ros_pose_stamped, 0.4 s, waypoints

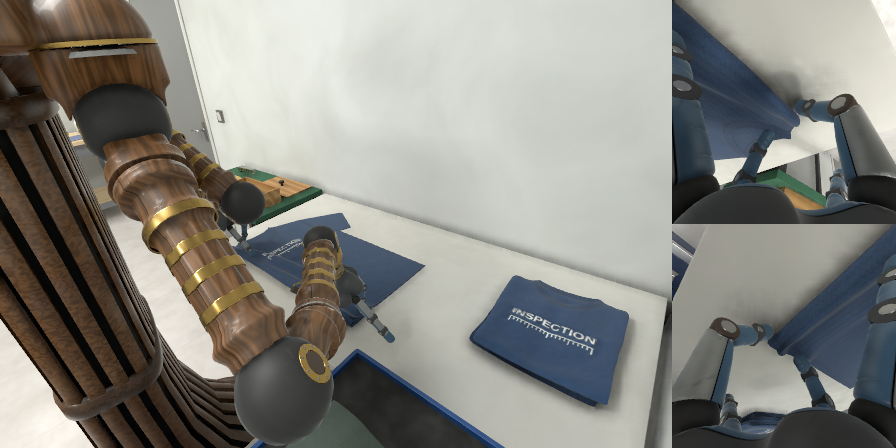R 446 -270 30, 25 5 -97, 95 18 26, 51, tips 0 -35 179, 144 0 159, 0 35 179, -143 0 160. L 328 346 30, 24 5 -97, -95 -18 -25, 51, tips 0 35 179, 144 0 159, 0 -35 179, -142 0 161. Base. Camera 58 -861 694, 47 75 -47, 82 -57 -8
right_pose: {position: {x: 0.4456, y: -0.2701, z: 0.0302}, orientation: {x: 0.634, y: 0.763, z: 0.100, w: 0.082}}
right_gripper: {position: 0.0506}
right_thumb: {thumb_x: 0.0000, thumb_y: -0.0349, thumb_z: 0.1787}
right_index: {index_x: 0.1444, index_y: 0.0000, index_z: 0.1591}
right_middle: {middle_x: -0.0002, middle_y: 0.0353, middle_z: 0.1789}
right_ring: {ring_x: -0.1434, ring_y: 0.0000, ring_z: 0.1600}
left_pose: {position: {x: 0.3280, y: 0.3463, z: 0.0298}, orientation: {x: -0.764, y: 0.633, z: -0.079, w: 0.098}}
left_gripper: {position: 0.0510}
left_thumb: {thumb_x: 0.0000, thumb_y: 0.0351, thumb_z: 0.1793}
left_index: {index_x: 0.1442, index_y: 0.0000, index_z: 0.1593}
left_middle: {middle_x: 0.0004, middle_y: -0.0354, middle_z: 0.1789}
left_ring: {ring_x: -0.1420, ring_y: 0.0000, ring_z: 0.1611}
base: {forward: 0.0000, left: 0.0000, turn_left: 0.000}

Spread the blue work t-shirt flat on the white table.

right_pose: {position: {x: 0.4450, y: -0.2696, z: 0.0328}, orientation: {x: 0.634, y: 0.763, z: 0.098, w: 0.081}}
right_gripper: {position: 0.0503}
right_thumb: {thumb_x: 0.0000, thumb_y: -0.0347, thumb_z: 0.1787}
right_index: {index_x: 0.1458, index_y: 0.0000, index_z: 0.1583}
right_middle: {middle_x: 0.0000, middle_y: 0.0357, middle_z: 0.1790}
right_ring: {ring_x: -0.1465, ring_y: 0.0000, ring_z: 0.1569}
left_pose: {position: {x: 0.3284, y: 0.3463, z: 0.0327}, orientation: {x: -0.764, y: 0.633, z: -0.078, w: 0.097}}
left_gripper: {position: 0.0505}
left_thumb: {thumb_x: 0.0000, thumb_y: 0.0349, thumb_z: 0.1792}
left_index: {index_x: 0.1460, index_y: 0.0000, index_z: 0.1576}
left_middle: {middle_x: 0.0003, middle_y: -0.0359, middle_z: 0.1791}
left_ring: {ring_x: -0.1456, ring_y: 0.0000, ring_z: 0.1576}
